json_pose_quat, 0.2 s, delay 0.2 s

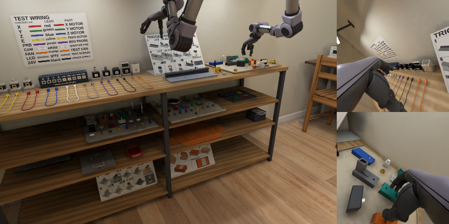R 521 -448 936, 0 1 -100, 100 0 0, 57, tips 15 11 124, 24 83 126, 5 83 125, -11 40 66, -27 38 60. L 472 334 1141, 12 23 -97, -62 -74 -25, 96, tips 15 12 123, 26 -105 124, 5 -106 125, -16 -106 122, -40 -102 103. Base. Camera -863 814 1236, 85 -35 -39, -40 -91 -5
{"right": {"position": [0.521, -0.448, 0.936], "rotation": [0.003, -0.708, -0.706, -0.004], "gripper": 0.057, "thumb": [0.015, 0.011, 0.124], "index": [0.024, 0.083, 0.126], "middle": [0.005, 0.083, 0.125], "ring": [-0.011, 0.040, 0.066], "little": [-0.027, 0.038, 0.060]}, "left": {"position": [0.472, 0.334, 1.141], "rotation": [0.129, -0.933, 0.335, -0.017], "gripper": 0.096, "thumb": [0.015, 0.012, 0.123], "index": [0.026, -0.105, 0.124], "middle": [0.005, -0.106, 0.125], "ring": [-0.016, -0.106, 0.122], "little": [-0.040, -0.102, 0.103]}, "base": [0.000, 0.000, 0.000]}

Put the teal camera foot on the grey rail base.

{"right": {"position": [0.574, -0.463, 0.918], "rotation": [-0.002, -0.709, -0.705, -0.002], "ring": [-0.011, 0.040, 0.065], "little": [-0.027, 0.038, 0.059]}, "left": {"rotation": [0.128, -0.933, 0.336, -0.017]}}
